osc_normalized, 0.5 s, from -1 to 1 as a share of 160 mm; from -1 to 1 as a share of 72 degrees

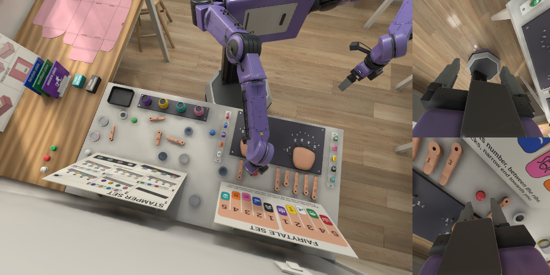R 678 -129 55, 13 8 -99, 49 -87 0, 41. L 400 309 165, 0 0 -100, 40 -92 0, 94. Base. Camera 793 -324 984, -29 2 -96, 14 99 -3

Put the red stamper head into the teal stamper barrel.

[0.012, 0.011, -0.025, 0.002, -0.003, 0.011, 0.12, 0.000, 0.000, 0.000, 0.000, 0.000, 0.000, -1.00, 0.000, 0.000, 0.000]
